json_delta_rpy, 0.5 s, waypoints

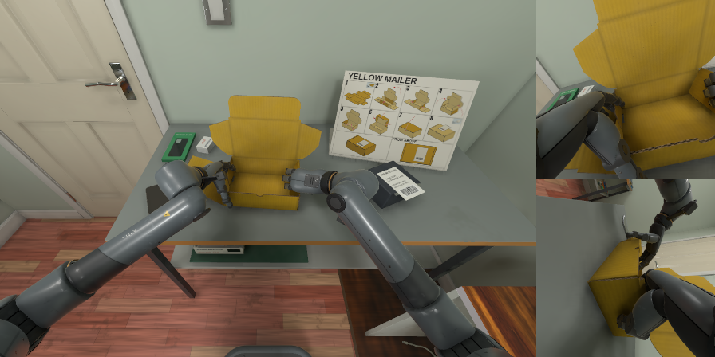R 583 -91 42, 69 8 -72, 7 98 17, 15, tips 16 33 122, 25 64 124, 6 63 124, -14 60 121. L 571 119 46, 10 -40 -91, -99 -11 -6, 96, tips 17 22 117, 30 -115 118, 6 -116 119, -19 -116 116. Base. Head 0 47. Camera 130 0 554, 68 0 -73, 0 -100 0

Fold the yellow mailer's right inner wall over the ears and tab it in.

{"right": {"position": {"x": -0.4, "y": -0.8, "z": 2.6}, "rotation": {"roll": 0.3, "pitch": -0.1, "yaw": 0.0}, "grip": 0.00, "thumb": {"thumb_x": 7.0, "thumb_y": 24.1, "thumb_z": -9.1}, "index": {"index_x": -1.0, "index_y": -17.0, "index_z": -6.3}, "middle": {"middle_x": 0.0, "middle_y": -10.0, "middle_z": -4.0}, "ring": {"ring_x": -0.1, "ring_y": -3.4, "ring_z": -1.1}}, "left": {"position": {"x": 0.1, "y": -0.4, "z": -0.7}, "rotation": {"roll": -0.5, "pitch": 0.3, "yaw": -0.3}, "thumb": {"thumb_x": 0.3, "thumb_y": -0.7, "thumb_z": -0.1}, "index": {"index_x": -0.1, "index_y": -3.5, "index_z": -1.8}, "middle": {"middle_x": 0.0, "middle_y": 8.2, "middle_z": 2.1}, "ring": {"ring_x": 0.0, "ring_y": 0.3, "ring_z": 0.0}}}
